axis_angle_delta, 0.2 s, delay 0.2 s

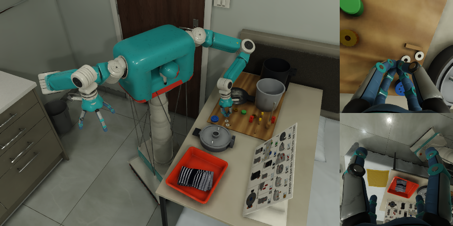R 320 -494 450, 0 0 -100, 0 100 0, 126, tips 0 -73 123, 72 0 123, 0 72 123, -72 0 123. L 360 268 41, 24 -1 -97, 97 -5 24, 1, tips 0 7 124, 7 0 125, 0 -7 124, -7 0 125. Base. Camera 1149 -697 1239, -59 40 -70, 59 81 -3

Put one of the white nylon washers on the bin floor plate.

right position: 0.0 0.0 0.0; index: 0.0 0.0 0.0; ring: 0.0 0.0 0.0
left position: 0.7 -0.6 2.5; rotation: 0.09 0.68 -0.73 18.4; gripper: 3.7; thumb: 0.0 1.9 -0.1; index: 1.9 0.0 -0.1; middle: 0.0 -1.8 -0.1; ring: -1.8 0.0 -0.1
base: 0.0 0.0 0.0
